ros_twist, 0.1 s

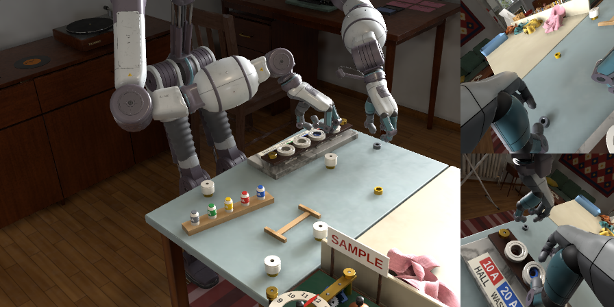R 547 23 844, 0 2 -100, 94 34 1, 21, tips 24 29 133, 25 87 136, 9 54 93. L 680 158 819, 0 -1 -100, -94 34 0, 19, tips 24 -30 133, 25 -86 135, 8 -55 93. Base. Camera 1504 -1176 1673, -65 57 -51, 68 73 -6

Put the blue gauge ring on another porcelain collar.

right_twist: {linear: {x: -0.059, y: -0.010, z: 0.063}, angular: {x: -0.04, y: 0.01, z: 0.00}}
right_gripper: {position: 0.033}
right_thumb: {thumb_x: -0.020, thumb_y: -0.032, thumb_z: 0.050}
right_index: {index_x: -0.011, index_y: 0.034, index_z: 0.054}
right_middle: {middle_x: 0.000, middle_y: 0.000, middle_z: 0.000}
left_twist: {linear: {x: 0.000, y: 0.000, z: 0.000}, angular: {x: 0.00, y: 0.00, z: 0.00}}
left_gripper: {position: 0.020}
left_thumb: {thumb_x: 0.000, thumb_y: 0.000, thumb_z: 0.000}
left_index: {index_x: 0.000, index_y: 0.000, index_z: 0.000}
left_middle: {middle_x: 0.000, middle_y: 0.000, middle_z: 0.000}
cmd_vel: {linear: {x: 0.000, y: 0.000}, angular: {z: 0.00}}
